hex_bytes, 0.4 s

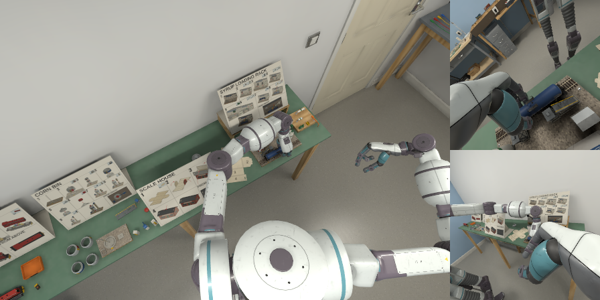R 602 1189 473, -50 71 -49, -70 -1 71, 9, tips 21 37 153, 24 79 155, 9 54 93. L 287 1477 706, -2 97 24, -46 -22 86, 26, tips 21 -34 153, 33 -81 154, 9 -80 154. Base. Camera 2392, -3 90 43, 100 4 0

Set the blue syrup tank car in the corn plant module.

800800800800800800EC68008008008008008008008008008047E18107FF809802E71800800800800800800800800800800800800
